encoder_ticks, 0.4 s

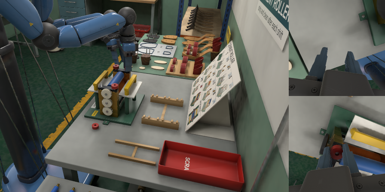R joints -43 26 77 0 -103 13, 455 135 1005, 0 0 -100, 51 -86 0, 25. L joints 27 -16 118 14 -92 -55, 363 297 953, 25 -15 -96, -50 -87 0, 39. Torso joints 834. Base. Camera 745 -787 1467, -18 82 -54, 97 24 3
1557,2349,2926,2047,871,2191,25,2353,1866,3385,2210,1000,1420,39,834,0,0,2048

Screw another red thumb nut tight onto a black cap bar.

1557,2350,2924,2047,872,2203,40,2353,1866,3385,2210,1000,1420,39,834,0,0,2048
